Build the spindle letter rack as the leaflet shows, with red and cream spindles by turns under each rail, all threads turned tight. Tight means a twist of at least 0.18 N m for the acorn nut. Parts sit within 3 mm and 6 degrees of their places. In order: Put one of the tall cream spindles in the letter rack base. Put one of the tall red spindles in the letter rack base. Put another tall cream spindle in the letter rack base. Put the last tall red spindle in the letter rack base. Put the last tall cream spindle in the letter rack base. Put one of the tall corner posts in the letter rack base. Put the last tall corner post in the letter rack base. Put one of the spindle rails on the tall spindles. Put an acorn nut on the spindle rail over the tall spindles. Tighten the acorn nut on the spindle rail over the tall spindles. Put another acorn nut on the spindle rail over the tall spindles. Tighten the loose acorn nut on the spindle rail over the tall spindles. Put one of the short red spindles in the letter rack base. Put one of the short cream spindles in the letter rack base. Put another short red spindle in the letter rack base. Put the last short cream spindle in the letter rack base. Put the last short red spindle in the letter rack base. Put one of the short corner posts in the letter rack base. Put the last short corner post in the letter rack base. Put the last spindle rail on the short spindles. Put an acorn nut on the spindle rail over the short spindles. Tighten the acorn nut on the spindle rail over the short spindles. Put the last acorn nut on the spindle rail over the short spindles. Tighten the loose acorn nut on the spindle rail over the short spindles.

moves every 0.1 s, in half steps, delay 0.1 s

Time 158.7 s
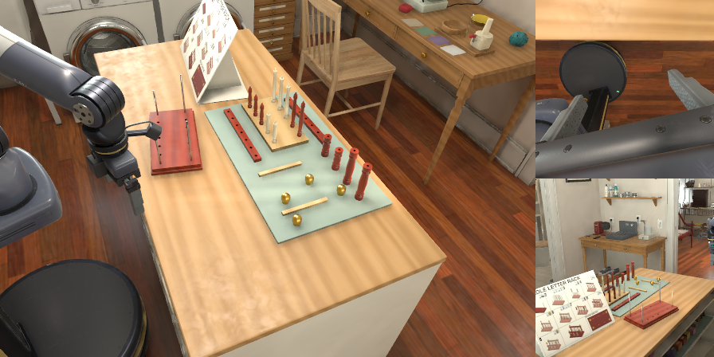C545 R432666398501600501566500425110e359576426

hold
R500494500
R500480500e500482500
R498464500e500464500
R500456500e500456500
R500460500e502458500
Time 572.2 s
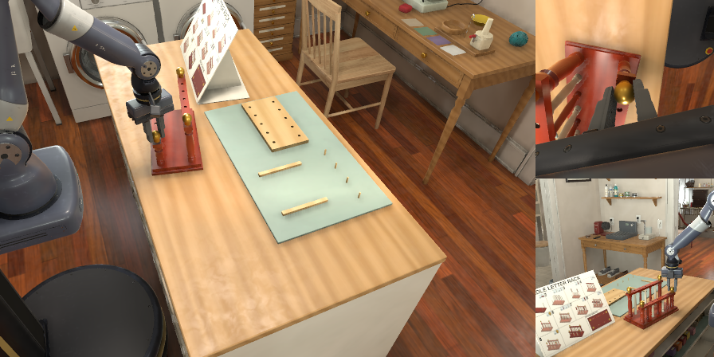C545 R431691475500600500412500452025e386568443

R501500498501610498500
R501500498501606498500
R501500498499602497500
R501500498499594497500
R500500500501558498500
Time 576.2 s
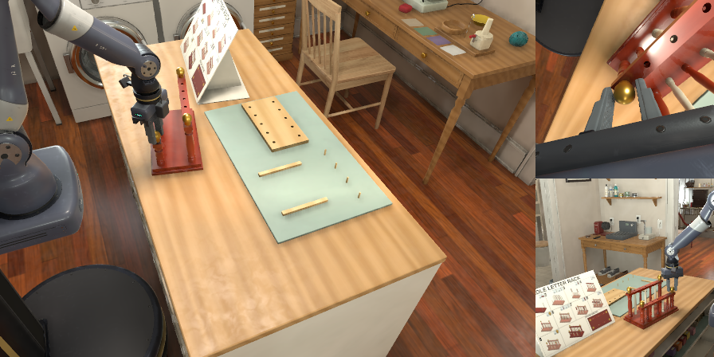C545 R431691475500600500521500598031e386568443

R501498498500424500500
R500498500500464500500
hold
hold
R499500497500502500469
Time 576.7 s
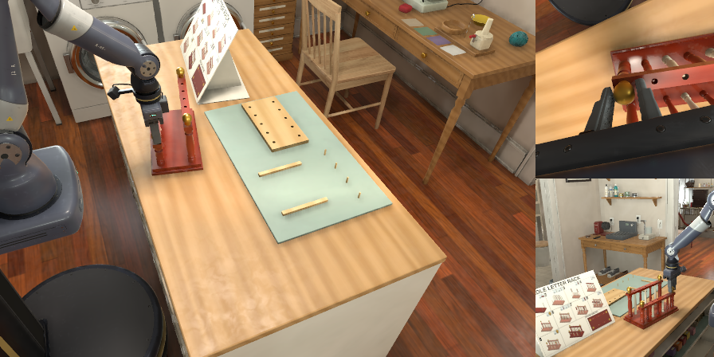C545 R431691475501600500467500594031e385568443

hold
hold
hold
R500500500502522501500
R500500500502560501500
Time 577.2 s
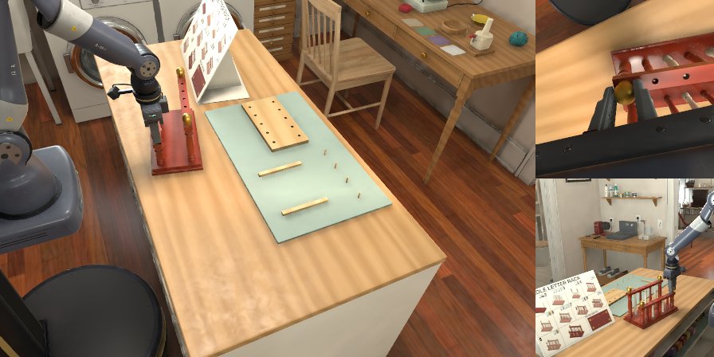C545 R431691475500600500470500595025e386568443

R500500500500590500500
R500500500500604500500
R500500500501606498500
R500500500501608498500
R500500500501608498500
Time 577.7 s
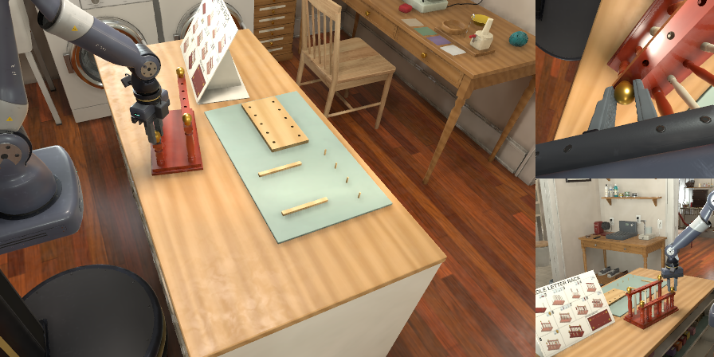C545 R431691475500600500555500583025e386568443

R500500500501608498500
R500500500501610498500
R500500500501610498500
R500500500501608498500
R500500500501610498500
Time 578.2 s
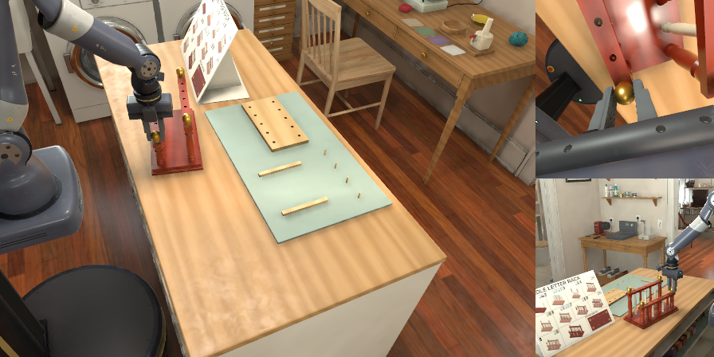C545 R431691475500600500600500505025e386568443

R500500500501608498500
R500500500501608498500
R500500500501608498500
R500500500501608498500
R500500500501608498500
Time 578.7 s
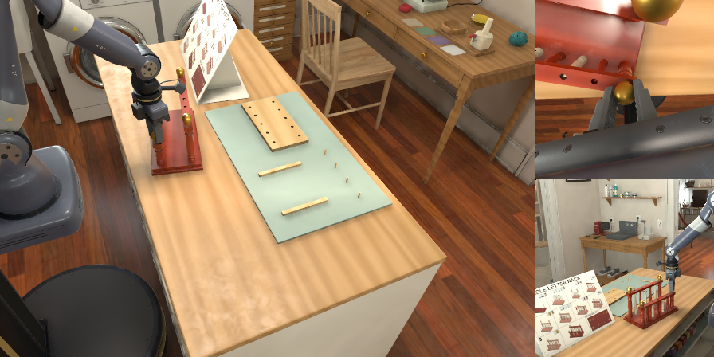C545 R431692475500600500546500411025e386568443

R500500500501610498500
R500500500501608498500
R500500500501610498500
R500500500501610498500
R500500500501610498500
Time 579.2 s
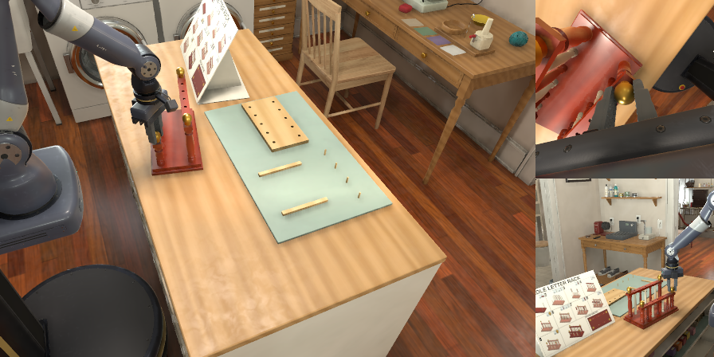C545 R431692475500600500456500410025e386568443

R500500500501608498500
R500500500501606498500
R500500500501608498500
R500500500501610498500
R500500500501606498500
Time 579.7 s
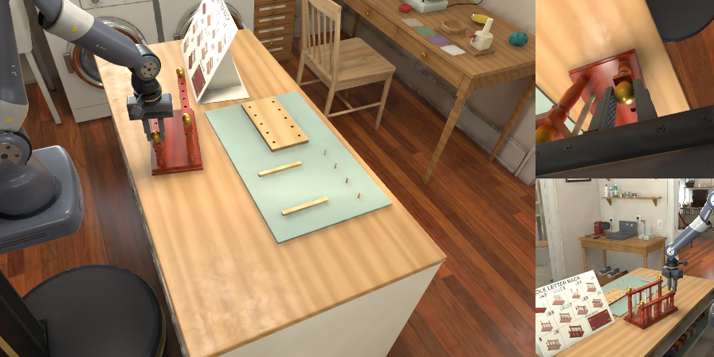C545 R431692475500600500400500492025e386568443

R500500500501602498500
R500500500501578498500
R500500500501538498500
hold
hold
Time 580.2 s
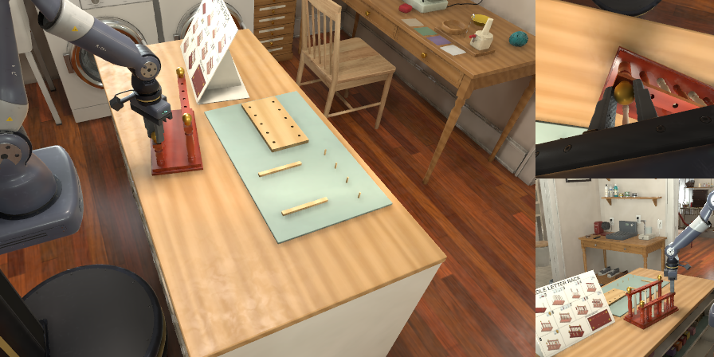C545 R431692475500600500422500563025e386568443

R500500500500500500510
R500500500500500500506
hold
R499498497
R499498497500492500500
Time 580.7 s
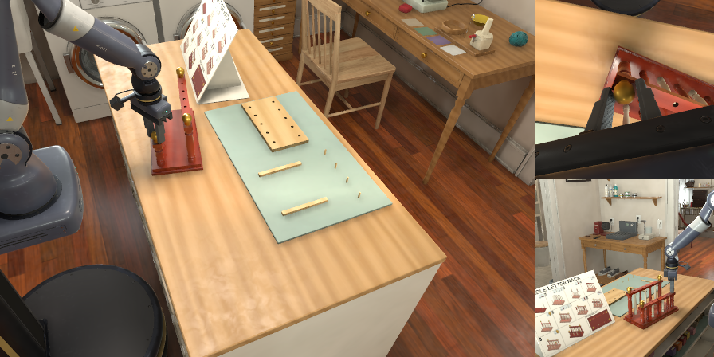C545 R431692475500600500422500563031e386568443

R499500497500458500500
R499500497500422500500
R500498500500402500500
R500498500500396500500
R499500497500392500500
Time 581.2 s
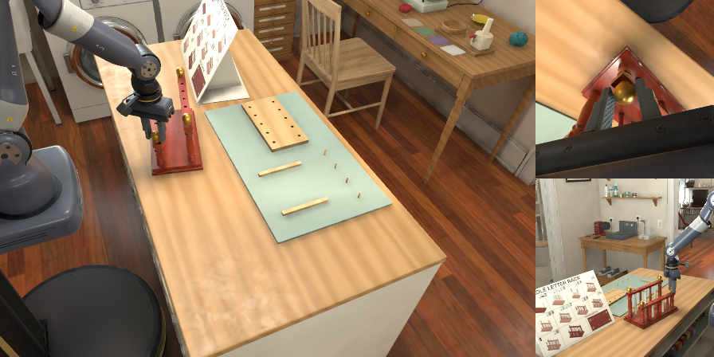C545 R431692475500600500401500516031e386568443

R499500497500390500500
R501498498500390500500
R500498500499392502500
R498500499499392502500
R499500497500392500500
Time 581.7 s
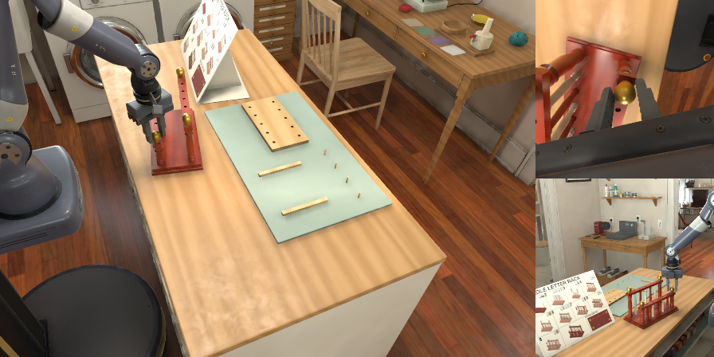C545 R431691475500600500436500424031e386568443

R499500497500392500500
R501500498499392502500
R500500500499392502500
R500498500500390500500
R499498497500392500500
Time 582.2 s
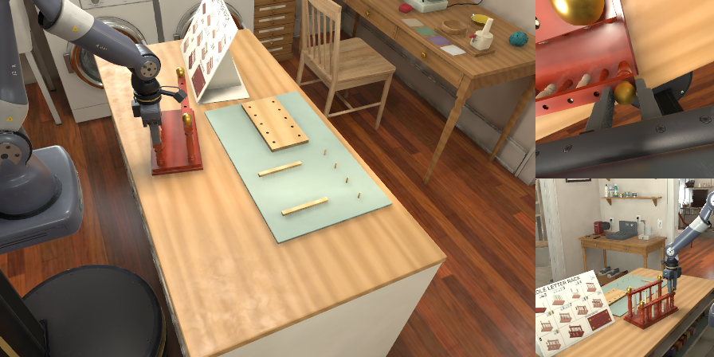C545 R431692475500600500543500409031e386568443

R499500497499392502500
R499500497499392502500
R500498500500392500500
R500498500500392500500
R499500497499390502500
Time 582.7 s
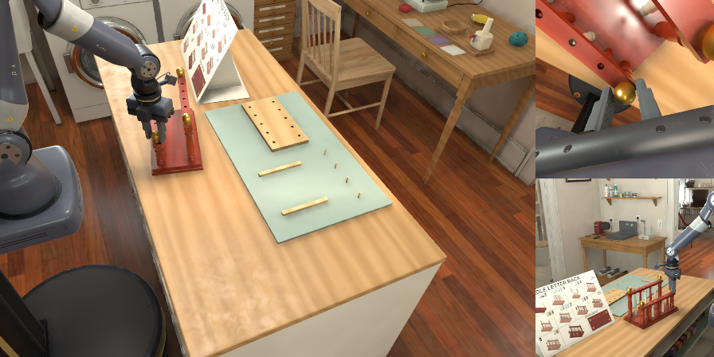C545 R431692475500600500600500491031e386568443

R499500497499394502500
R501500498500392500500
R500498500500394500500
R498498499500392500500
R499500497500392500500
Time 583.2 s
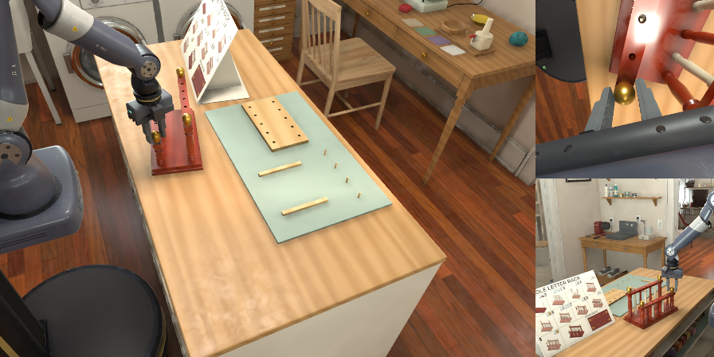C545 R431692475500600500567500575031e386568443

R499500497499392502500
R501498498499398502500
R500498500502406501500
R498500499502442501500
R499500497500480500500
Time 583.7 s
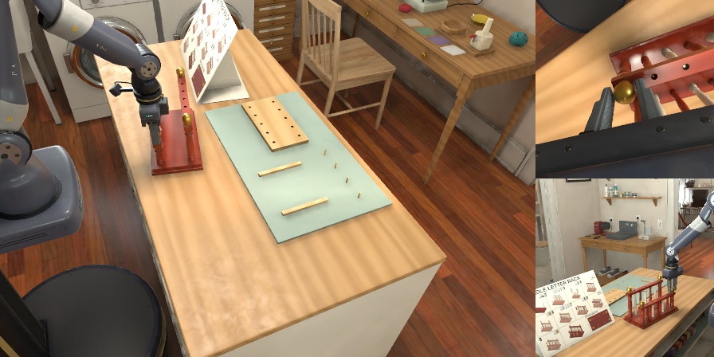C545 R431692475500600500475500597031e386568443

hold
R500500500500502500469
hold
R499498497500500500500
hold
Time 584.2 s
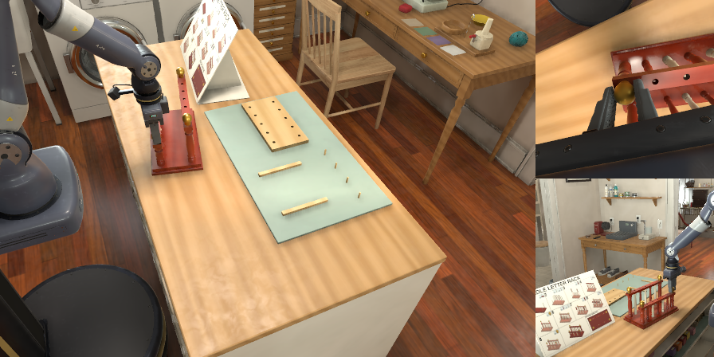C545 R431692475500600500467500595025e386568443

hold
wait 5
R499496497500528500500
R499496497500558500500
R499496497501584498500
R499496497501600498500
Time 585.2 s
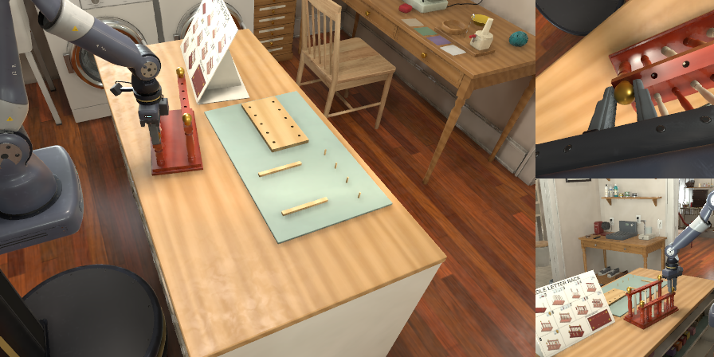C545 R431692475500600500496500600025e386568443

R498498499500606500500
R498498499500606500500
R499498497500608500500
R499496497501610498500
R499498497501606498500
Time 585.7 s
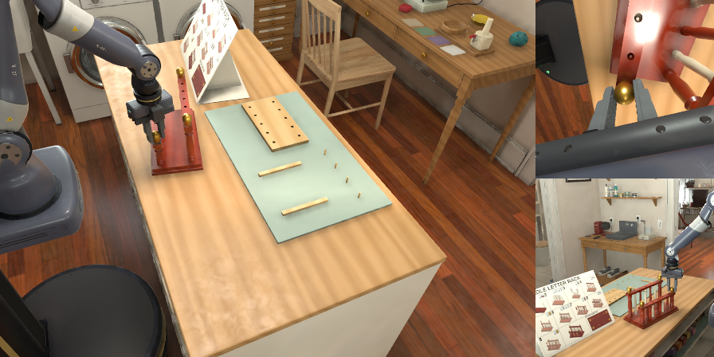C545 R431692475500600500583500555025e386568443

R499498497500610500500
R499498497500608500500
R499498497501608498500
R499498497501610498500
R499498497500608500500
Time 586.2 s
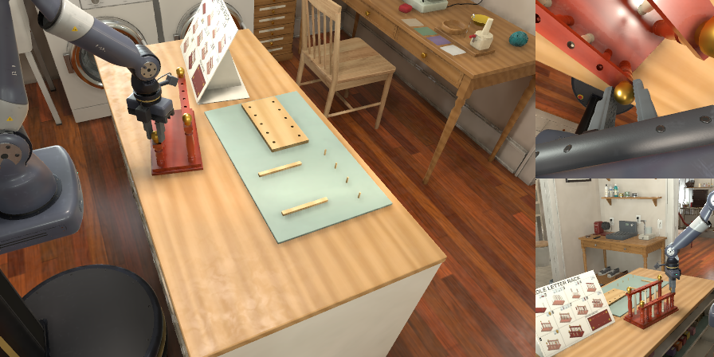C545 R431692475500600500585500447025e386568443

R499498497500608500500
R499498497500604500500
R499498497500592500500
R501498498498574499500
R501498498498566499500
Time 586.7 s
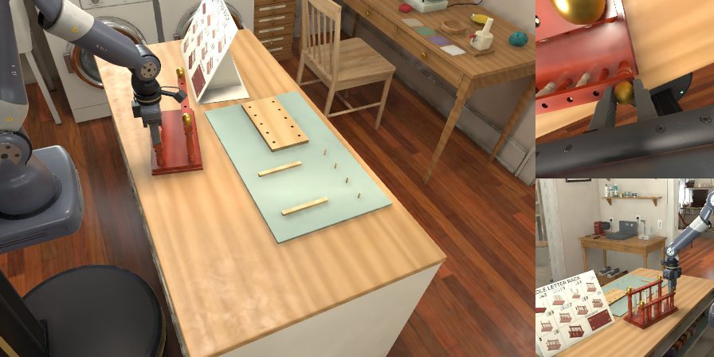C545 R431692475500600500518500402025e386568443

R501498498501566498500
R501498498501564498500
R499498497500564500500
R499498497500566500500
R499498497500562500500
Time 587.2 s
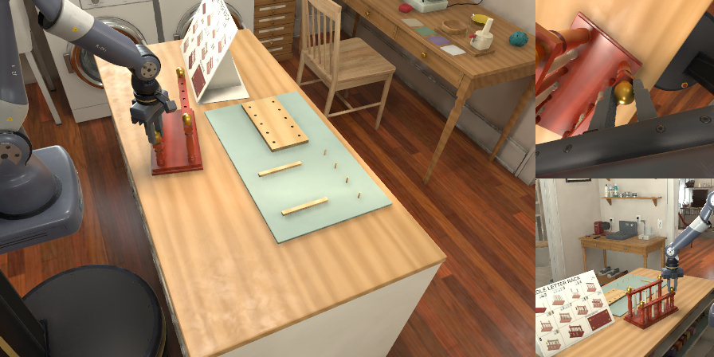C545 R431692475500600500452500412025e386568443

R499498497500548500500
R499498497500532500500
R499500497500492500500
hold
hold
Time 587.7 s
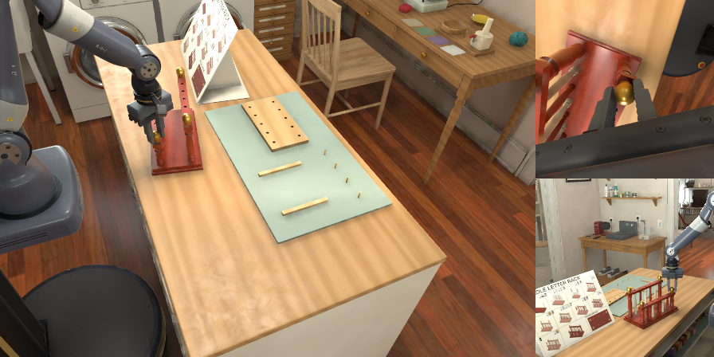C545 R431692475500600500438500422025e386568443

hold
hold
R498500499500514500500
R498500499500532500500
R498500499500540500500
R499500497500538500500
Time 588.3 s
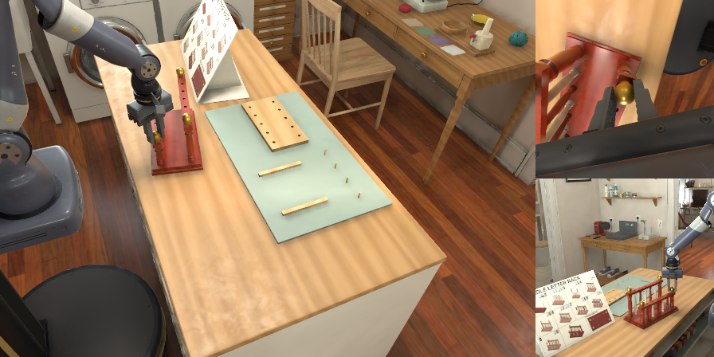C545 R431692475500600500430500428025e386568443

R499498497500524500500
hold
hold
R499498497500502500510
R499498497500502500508
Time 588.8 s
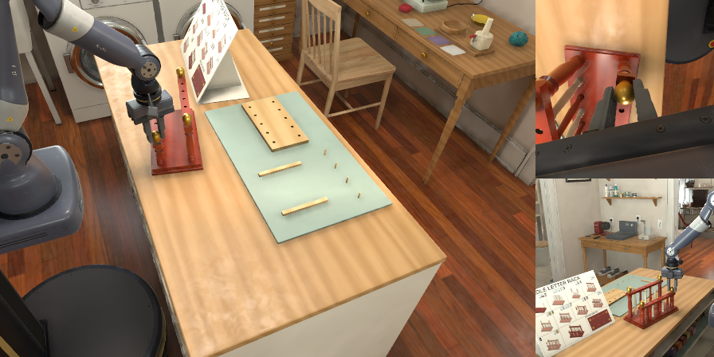C545 R431692475500600500419500442025e386568443

hold
hold
R500494500
R501468498
R501438498
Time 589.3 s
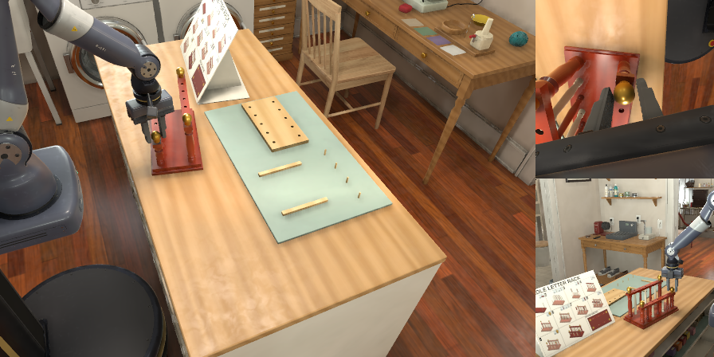C545 R431691475500600500418500443033e386568443

R499418497
R498412499500500500537
R499406497
R499404497
R499418497
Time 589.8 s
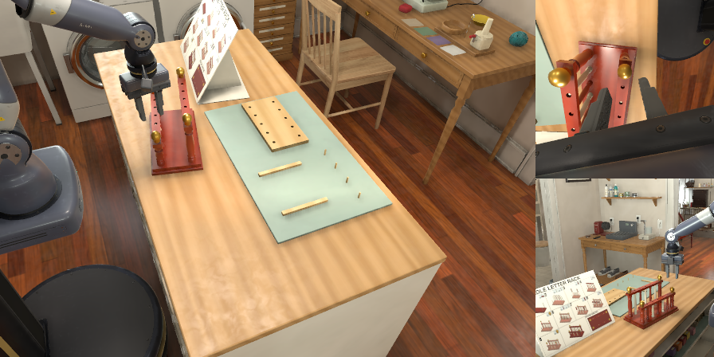C545 R431669475500600501418500442043e373564434

R498442499
R500470500
R501490498
hold
hold
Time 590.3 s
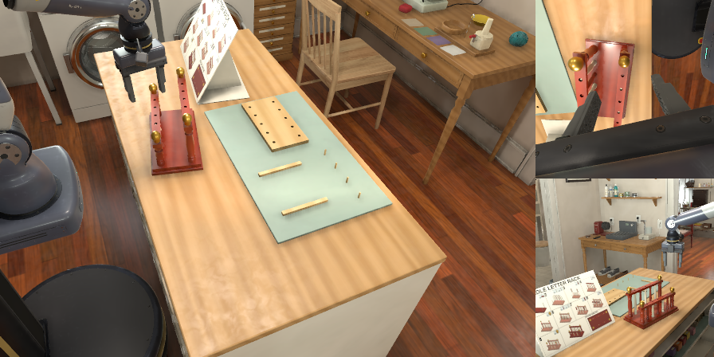C545 R431656475500600501418500442070e367563430

hold
hold
R500502500
R502502501
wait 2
R499500497
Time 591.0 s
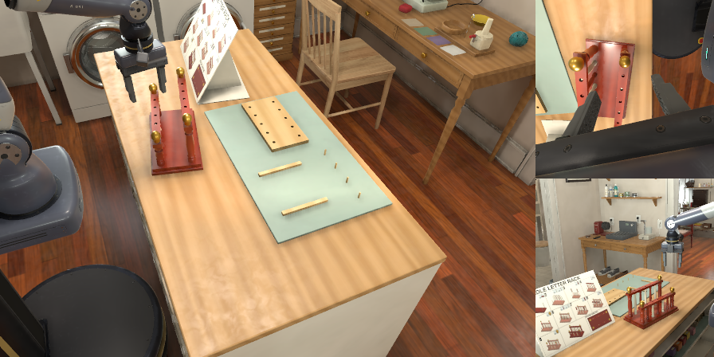C545 R431656475500600500418500442070e368563430

hold
hold
hold
hold
hold
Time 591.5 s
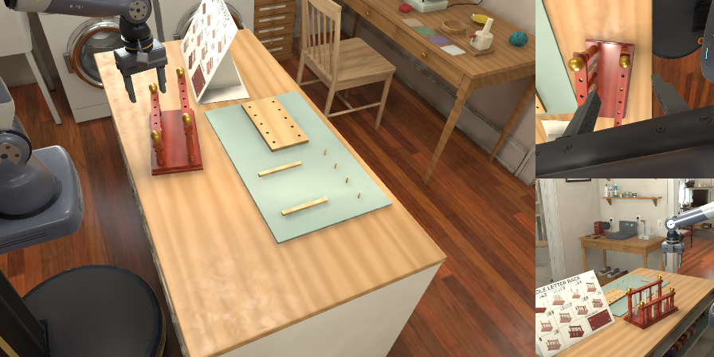C545 R431656475500600500418500442070e368563430

hold
hold
hold
hold
hold
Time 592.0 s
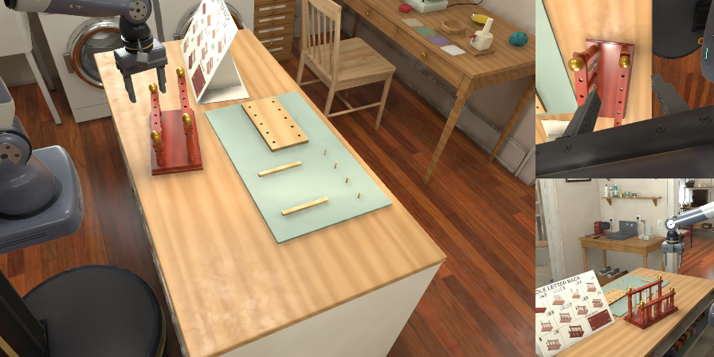C545 R431656475500600500418500442070e368563430

done
